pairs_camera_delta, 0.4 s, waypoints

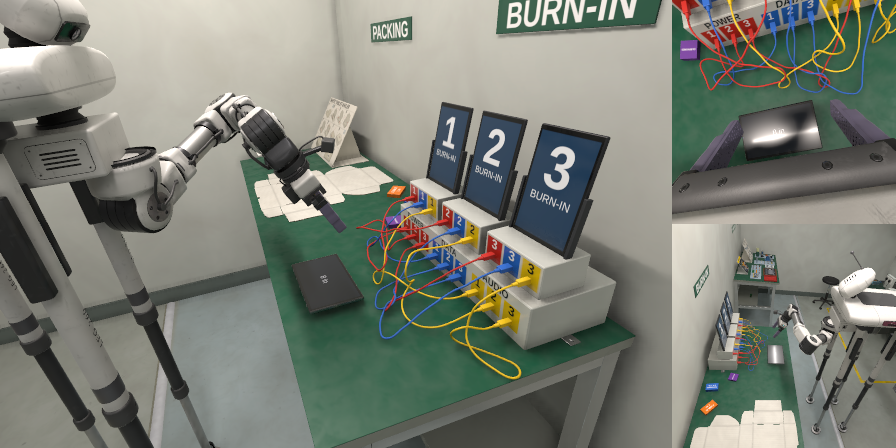R -11 -21 788, 55 66 50, 29 41 -86, 110. Base. Camera 546, -10 -89 -45

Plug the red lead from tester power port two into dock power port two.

done
